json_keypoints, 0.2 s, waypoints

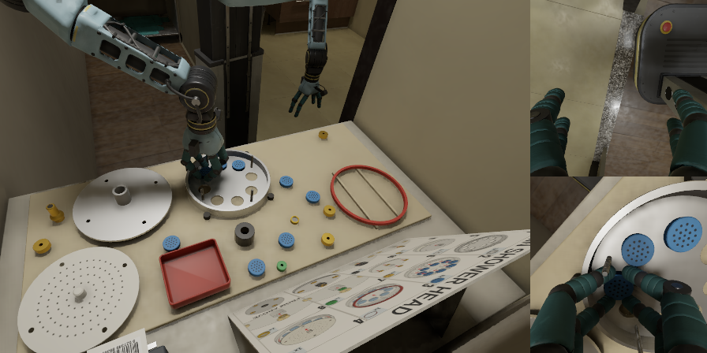R 278 -309 831, 0 0 -100, 80 60 0, 6, tips 19 -11 130, 19 11 130, -19 11 130, -19 -11 130. L -1 310 640, 0 0 -100, 0 -100 0, 112, tips 19 66 131, 19 -66 131, -19 -66 131, -19 66 131. Base. Camera 743 -527 1358, -52 45 -73, 59 80 8
{"right": {"points": [278.6, -308.9, 951.1, 267.8, -316.8, 831.1, 288.4, -301.4, 831.0], "thumb": [19.4, -10.5, 130.3], "index": [18.6, 11.4, 130.2], "middle": [-18.6, 11.3, 129.9], "ring": [-18.6, -11.4, 130.1]}, "left": {"points": [-0.3, 309.5, 759.7, -0.5, 243.7, 639.7, -0.5, 375.4, 639.7], "thumb": [18.6, 66.1, 131.0], "index": [18.6, -66.1, 131.0], "middle": [-18.6, -66.1, 131.0], "ring": [-18.6, 66.1, 131.0]}, "base": [0.0, 0.0, 0.000]}

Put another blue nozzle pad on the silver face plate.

{"right": {"points": [278.4, -308.7, 950.3, 266.1, -317.8, 830.4, 289.9, -300.2, 830.2], "thumb": [19.4, -12.5, 130.3], "index": [18.6, 14.4, 130.2], "middle": [-18.6, 14.3, 129.9], "ring": [-18.6, -13.3, 130.1]}, "left": {"points": [-0.4, 309.5, 759.7, -0.6, 243.7, 639.7, -0.7, 375.4, 639.7]}, "base": [-0.1, 0.0, 0.000]}
